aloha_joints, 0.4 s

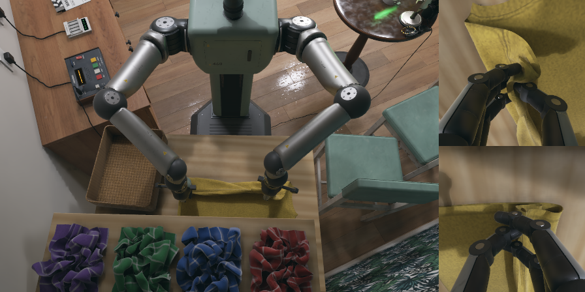R joints 103 28 -121 89 -66 13 -30, 569 -189 784, -3 0 -100, -100 0 3, 0, tips 0 7 140, 23 -13 140, 0 17 152, -23 -14 140. L joints 108 23 -123 92 -66 17 -44, 555 151 812, -4 2 -100, 93 -37 -5, 0, tips 0 11 145, 23 4 145, 0 -7 149, -23 3 145. Torso joints 631. Base. Camera 852 -10 2008, -38 -3 -93, -2 100 -3
[1.886, 0.395, -2.143, 1.609, -1.151, 0.299, -0.769, 0.00, 0.000, 0.011, 0.145, 0.023, 0.004, 0.145, 0.000, -0.007, 0.149, -0.023, 0.003, 0.145, 1.800, 0.488, -2.112, 1.555, -1.156, 0.229, -0.518, 0.00, 0.000, 0.007, 0.140, 0.023, -0.013, 0.140, 0.000, 0.017, 0.152, -0.023, -0.014, 0.140, 0.631, 0.000, 0.000, 0.000]

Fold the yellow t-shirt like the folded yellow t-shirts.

[1.837, 0.342, -2.195, 1.489, -1.098, 0.309, -0.965, 0.00, 0.000, 0.001, 0.141, 0.023, 0.004, 0.145, 0.000, 0.004, 0.145, -0.023, 0.004, 0.145, 1.783, 0.478, -2.118, 1.527, -1.145, 0.227, -0.532, 0.00, 0.000, 0.022, 0.128, 0.023, -0.013, 0.140, 0.000, -0.016, 0.138, -0.023, -0.014, 0.140, 0.631, 0.000, 0.000, 0.000]
